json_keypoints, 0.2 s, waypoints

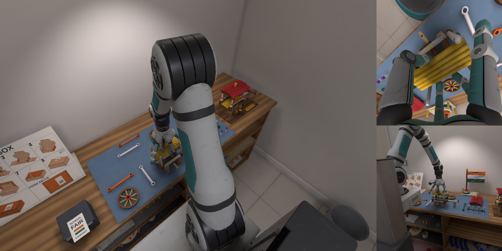R 476 -121 146, 0 0 -100, 100 0 0, 61, tips 0 -38 147, 100 -33 140, 23 31 146, -22 31 146, -96 -32 142. Base. Camera 3 135 887, 51 -43 -74, -65 -76 0
{"arm": {"points": [476.1, -120.2, 266.0, 435.3, -120.7, 146.2, 516.0, -121.0, 145.9], "thumb": [0.0, -38.0, 146.8], "index": [99.8, -32.8, 140.0], "middle": [23.2, 31.0, 146.2], "ring": [-22.2, 31.4, 145.9], "little": [-96.1, -31.6, 142.4]}, "base": [0.0, 0.0, 0.000]}

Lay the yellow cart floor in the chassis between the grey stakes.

{"arm": {"points": [476.1, -120.2, 241.2, 442.9, -121.1, 121.2, 509.1, -121.2, 121.2], "thumb": [0.0, -28.0, 143.7], "index": [100.6, -32.6, 139.8], "middle": [19.2, 23.3, 144.0], "ring": [-19.3, 23.9, 143.5], "little": [-100.5, -33.0, 139.3]}}
